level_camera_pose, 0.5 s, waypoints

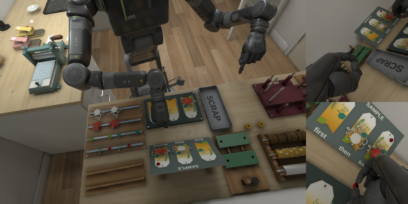R -12 701 303, -1 100 0, 12 0 -99, 2, tips 18 33 106, 18 57 108, 7 43 69, -10 41 62, -22 40 56. L 358 585 515, -9 96 -26, 29 28 92, 0, tips 33 -78 94, 29 -110 122, 6 -40 64, -10 -38 59, -22 -38 55. Base. Camera 747, -8 86 50, 100 9 0
R497675326499600500512500401002t500500500i500500500m500500500r500500500l500500500 L589646379491596474529528592000t500500500i500500500m500500500r500500500l500500500 B500500500

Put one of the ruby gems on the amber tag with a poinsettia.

R523677335499600500512500401001t500500499i500499499m500500501 L590646379
